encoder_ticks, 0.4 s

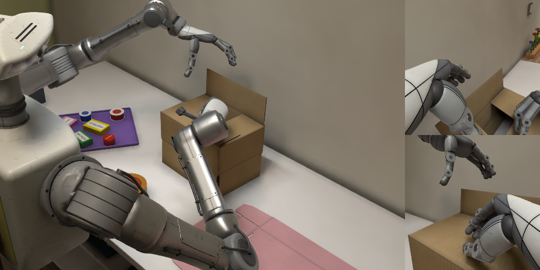R joints 38 20 -42 113 17 -56 66, 651 75 214, 18 65 -73, 91 16 37, 14, tips 16 36 134, 25 67 135, 6 67 135, -12 70 132. L joints 61 45 -30 92 81 -68 22, 745 130 324, -9 -43 -90, -84 51 -16, 104, tips 8 21 127, 25 -123 129, 6 -124 129, -11 -123 126. Torso joints 725. Base. Camera -316 -870 1046, 60 58 -55, 70 -71 1
2484,2281,1574,3334,2244,1406,2796,14,16,36,134,25,67,135,6,67,135,-12,70,132,2747,2561,1705,3092,2975,1269,2302,104,8,21,127,25,-123,129,6,-124,129,-11,-123,126,725,0,0,2048

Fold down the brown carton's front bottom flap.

2482,2278,1572,3327,2244,1410,2796,19,15,32,135,25,67,135,7,67,135,-12,67,132,2689,2546,1714,3136,2790,1337,2680,104,8,13,131,25,-104,135,6,-105,135,-11,-105,132,725,0,0,2048
